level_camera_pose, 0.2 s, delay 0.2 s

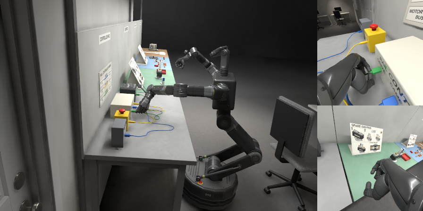R 231 467 2270, -25 95 -17, -69 -5 72, 15, tips 17 26 107, 17 68 108, 7 43 74, -10 40 66, -21 39 59. L -122 692 1608, -52 85 -5, -2 4 100, 0, tips 17 -37 106, 19 -53 108, 7 -44 67, -10 -40 60, -21 -39 54. Base. Camera 1590, 3 36 93, 100 -7 0
R558617818475595483431495572015t500500500i500500500m500500500r500500500l500500500 L470673652448585495498504600000t500500500i500500500m500500500r500500500l500500500 B500500500

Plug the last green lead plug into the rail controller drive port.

Rt500499500 L469673652448585495498504600000t501488494i503512494m500499496r499498496l500499497
